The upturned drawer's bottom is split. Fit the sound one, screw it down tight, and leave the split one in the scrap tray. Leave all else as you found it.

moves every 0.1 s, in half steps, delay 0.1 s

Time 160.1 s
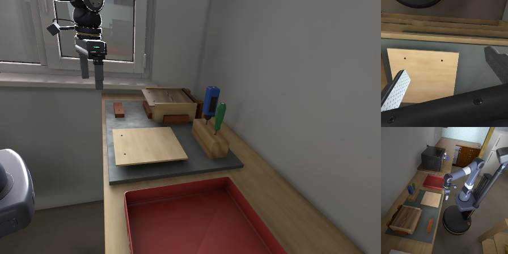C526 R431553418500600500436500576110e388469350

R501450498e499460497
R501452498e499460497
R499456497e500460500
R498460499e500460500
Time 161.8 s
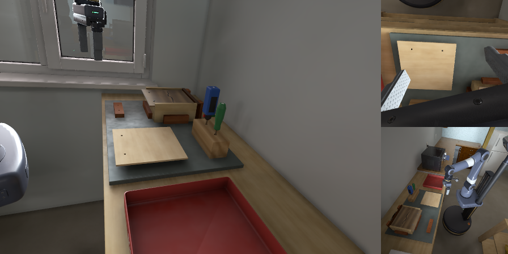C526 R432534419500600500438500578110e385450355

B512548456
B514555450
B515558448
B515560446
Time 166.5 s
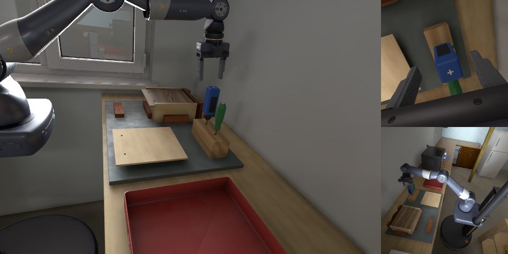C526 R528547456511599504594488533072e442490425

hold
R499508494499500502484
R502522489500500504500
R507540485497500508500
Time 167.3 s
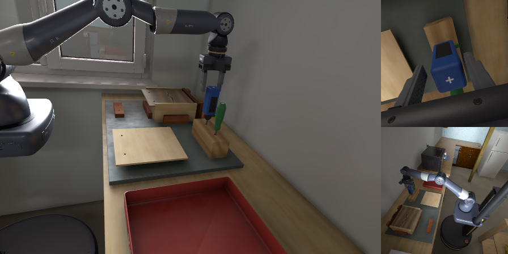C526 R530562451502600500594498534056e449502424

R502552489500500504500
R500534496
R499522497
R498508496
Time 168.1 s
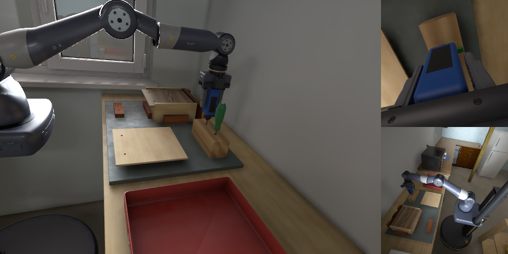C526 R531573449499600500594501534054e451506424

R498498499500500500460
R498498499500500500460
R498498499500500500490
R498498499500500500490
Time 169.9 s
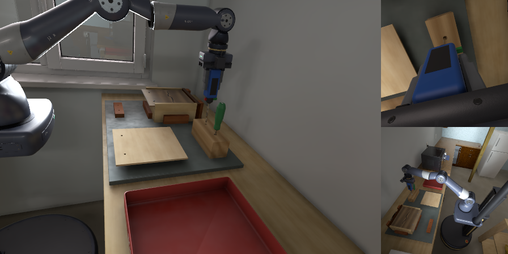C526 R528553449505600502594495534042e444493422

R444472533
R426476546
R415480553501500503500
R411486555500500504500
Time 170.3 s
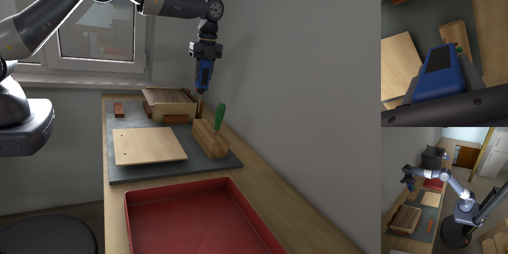C526 R515548458505600502594495534042e433480425

R414490555
R414494555500500504500
R412496554
R412500554
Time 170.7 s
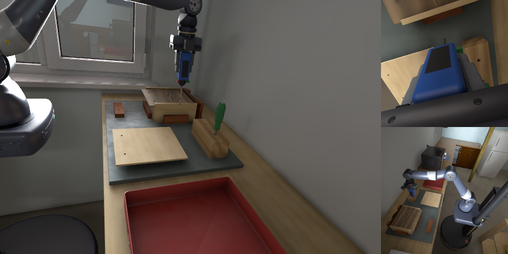C526 R496547470502600501594498534042e421471429

R415500553499500502500
R420500549
R429500543501500503500
R445498532
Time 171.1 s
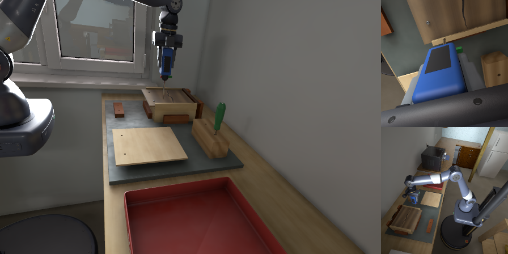C526 R478548482501600501594499534042e412467432

R467496519
R486496508
R496496500
hold
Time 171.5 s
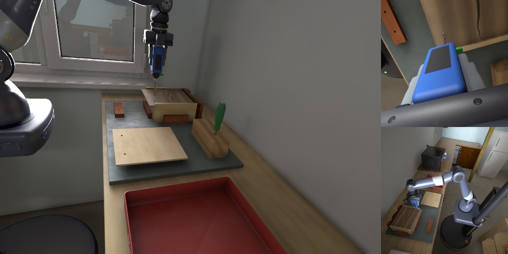C526 R472548487500600501594500534042e410466433

hold
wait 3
R500496496
hold
hold
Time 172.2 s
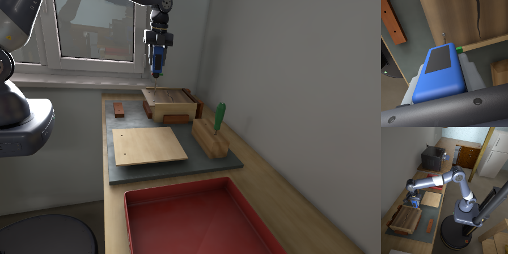C526 R472548486500600501594500534042e410466433

hold
R497504501
R495518504
R494526506
R496526502
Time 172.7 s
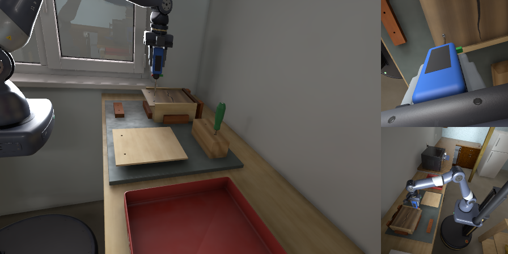C526 R472551487500600501594500534042e411467434

R498520499
R499514497
R499514497
hold
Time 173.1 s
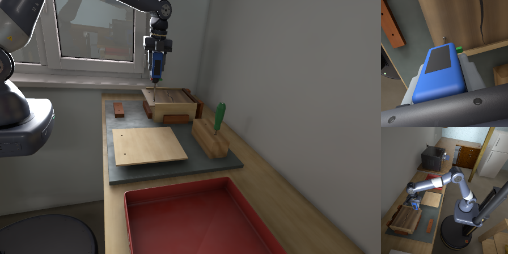C526 R472554488500600501594500534042e412468435

hold
R498516499
R499518497
hold
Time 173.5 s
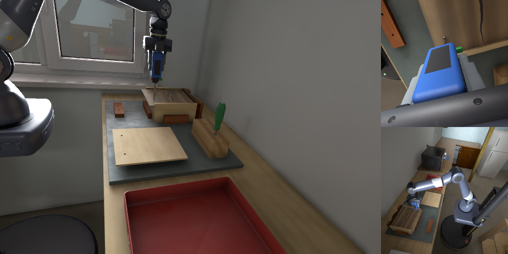C526 R472554488500600501594499533042e411467435

R501518498
hold
R500518500
R498518499
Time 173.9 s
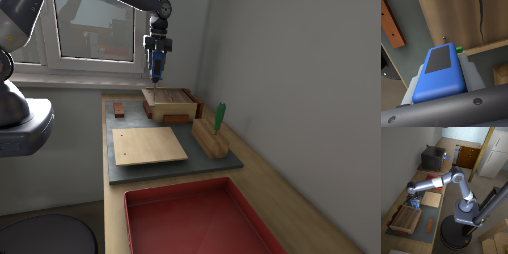C526 R472553488500600501594500533042e411468435

hold
R501518498
hold
hold
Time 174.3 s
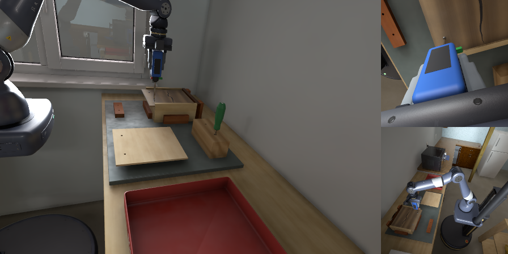C526 R472552488500600501594500533042e411467435

R499520497
R499518497
hold
hold
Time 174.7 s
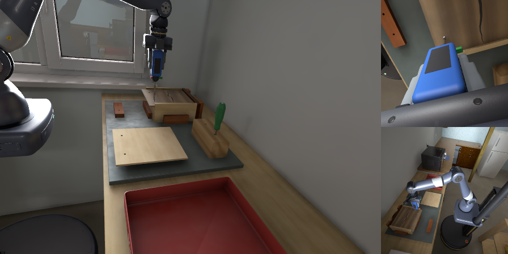C526 R472552487500600501594499533042e411467434

R501520498
R501520498
hold
hold
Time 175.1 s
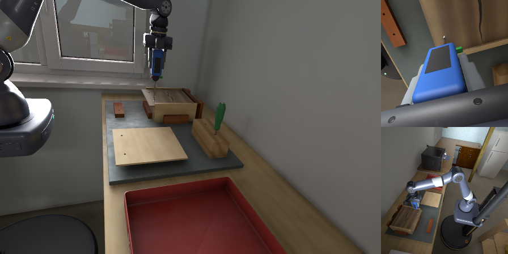C526 R472551488500600501594500533042e411467434

hold
R499514497
R499504497
R499490497
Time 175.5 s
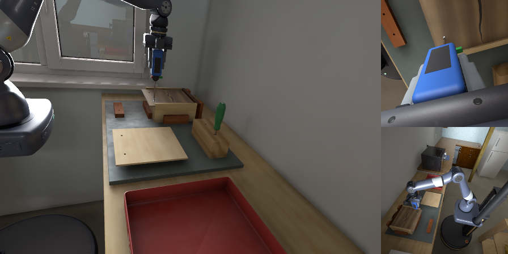C526 R472551488500600501594500533042e411467434

R497474501
R493466512
R486474529
R478490554
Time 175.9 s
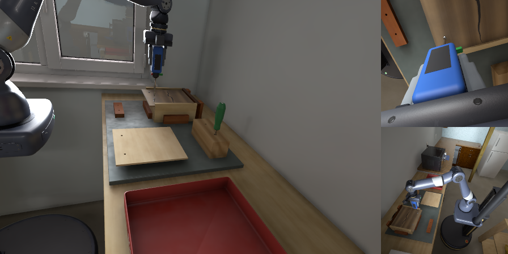C526 R471547490500600501594500534042e410467435

R469500575
R465504587
R466504585500500500500
R474504564
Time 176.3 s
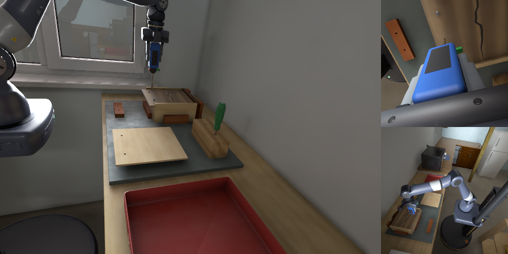C526 R465548507500600500594500534042e410473446

R482502540
R490498515
R496496502
hold
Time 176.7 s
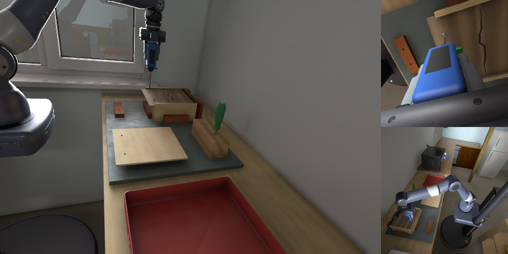C526 R462548515500600500594500534042e410476449

hold
R499498497
R497508498
R496520500
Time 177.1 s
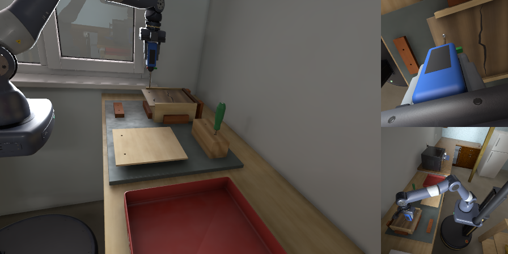C526 R462549516500600501594500534042e410476449

R497524498
R499522497
R499516497
R499514497
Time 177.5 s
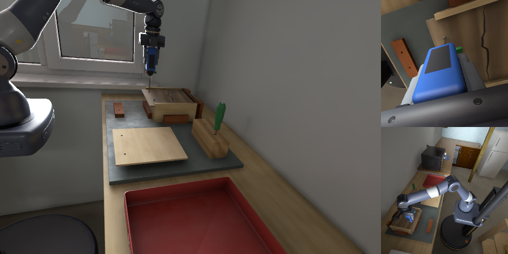C526 R461554516500600501594500534042e411477450

R499516497
R499518497
hold
hold
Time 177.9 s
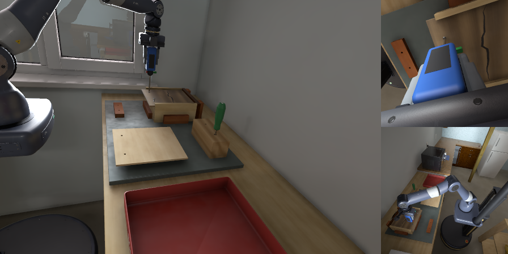C526 R461554516500600501594500533042e411477450

hold
hold
R499520497
R499518497
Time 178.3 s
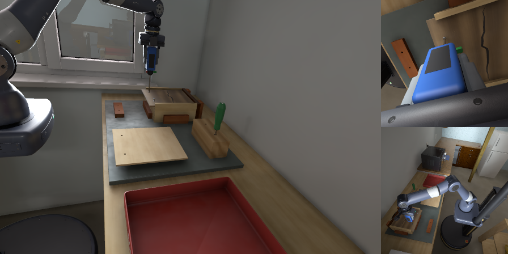C526 R461553516500600501594499533042e411477450

hold
hold
hold
R501520498
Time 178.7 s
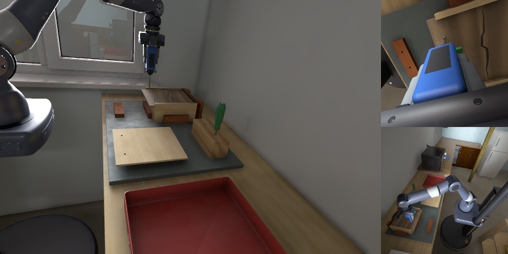C526 R461552516500600501594499533042e410476450

hold
R499520497
hold
R499520497
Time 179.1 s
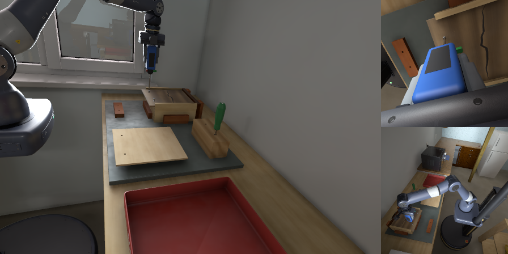C526 R461552516500600501594499533042e410476450

hold
R501520498
hold
hold
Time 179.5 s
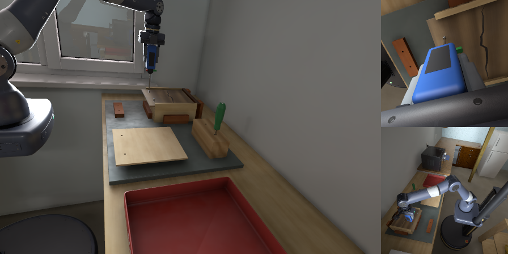C526 R461551516500600501594499533042e410476450

R499522497
hold
hold
hold
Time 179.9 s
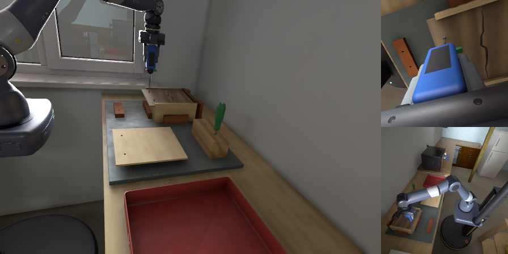C526 R461551516500600501594499534042e410476450

R499516497
R499508497
R499494497
R500480496
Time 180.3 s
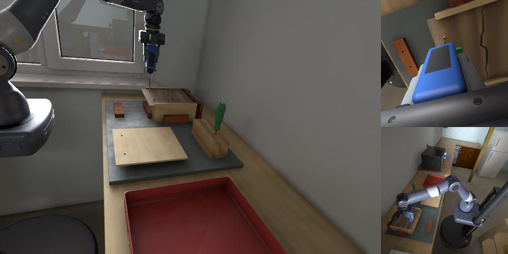C526 R461551516500600501594500534042e410476450

R508470486
R519470477
R537480460
R555488442501500498500
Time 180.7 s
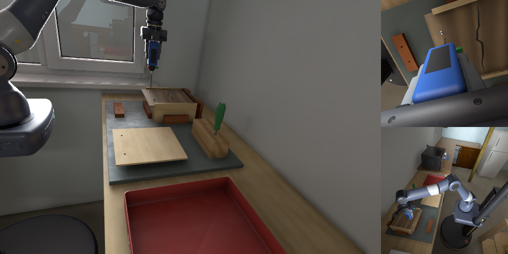C526 R466546511500600500594500534042e412475447

R567492431
R571496424499500497500
R574500423499500497500
R574500423
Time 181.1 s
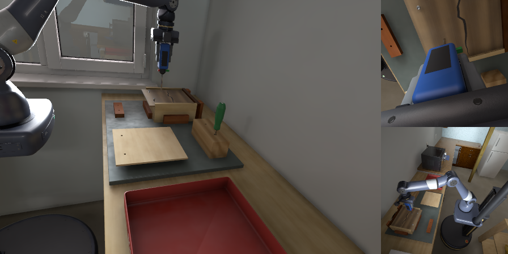C526 R482546495501600501594498534042e418474440

R574502423501500498500
R571504424502500497500
R571504424
R574504423499500497500
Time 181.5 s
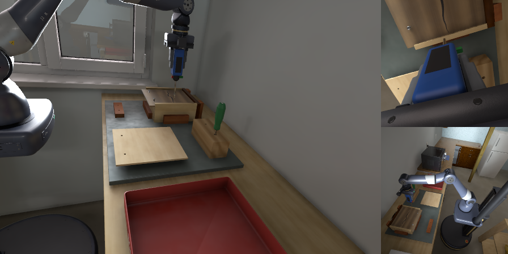C526 R498547479503600502594497534042e425476433

R575506422499500497500
R574506423
R570506426502500497500
R572506427
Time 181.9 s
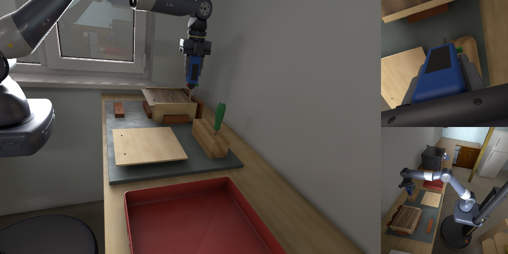C526 R515549462504600502594495534042e435483427

R567504431
R561504437499500497500
R541502453
R524500470
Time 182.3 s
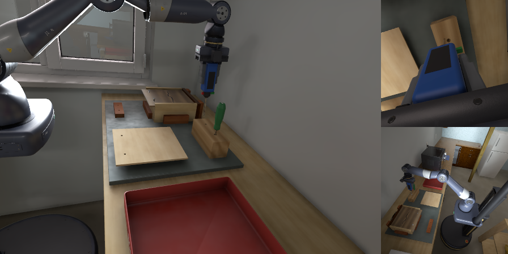C526 R528551449505600502594494534042e444492422

R510498487
hold
R498496499
hold
hold
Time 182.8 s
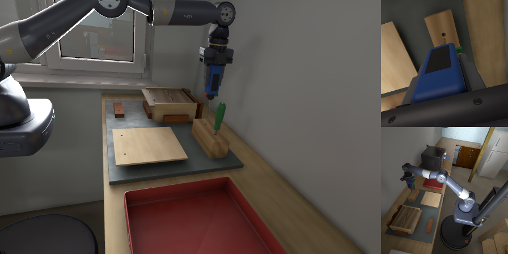C526 R529551447506600502594494534042e445493421

hold
hold
R496498500
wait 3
R500500500
R499508502
